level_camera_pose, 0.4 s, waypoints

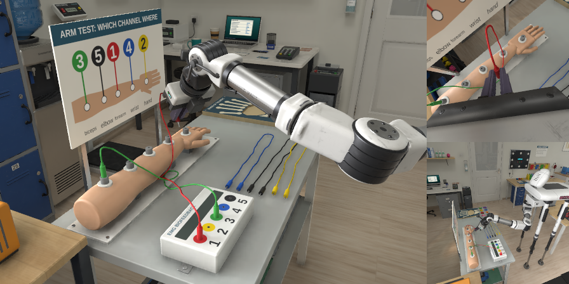R -91 333 881, -37 76 53, 81 -2 58, 10. Base. Camera 540, 0 42 91, 100 0 0
R477583470463576553581498558010 B500500500

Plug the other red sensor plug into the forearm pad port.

R464588470431555547556499583000
